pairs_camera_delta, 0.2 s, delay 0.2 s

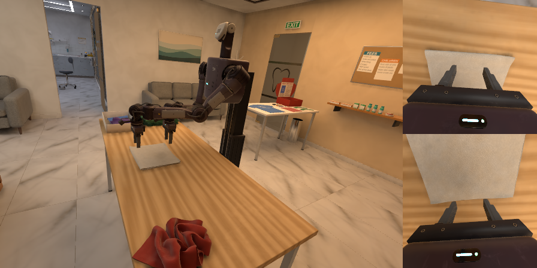R -217 38 1269, -11 93 36, -50 -36 79, 62. L -390 57 1171, -11 93 36, -50 -37 79, 62. Base. Camera 1423, 11 -93 -36

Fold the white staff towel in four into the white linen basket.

R: position x=-2 y=+20 z=+8 | L: position x=-2 y=+20 z=+7 rotation rx=+0.0 ry=+0.0 rz=-0.1 | base forward=+0 left=+0 turn_left=+0.0
